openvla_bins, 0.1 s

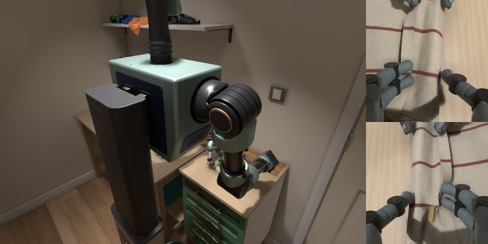R 284 296 1094, -46 52 72, 77 -17 62, 39, tips 0 -29 145, 12 27 147, -12 27 146. L 202 249 1184, 24 97 -5, -77 15 -62, 38, tips 0 29 146, 12 -27 147, -12 -26 146. Base. Camera 816, -3 -88 -48

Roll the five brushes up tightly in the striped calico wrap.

128 128 128 128 128 128 79 128 128 128 128 128 128 128 128 128 128 128 128 128 128 128 83 128 128 128 128 128 128 128 128 128 128 128 128
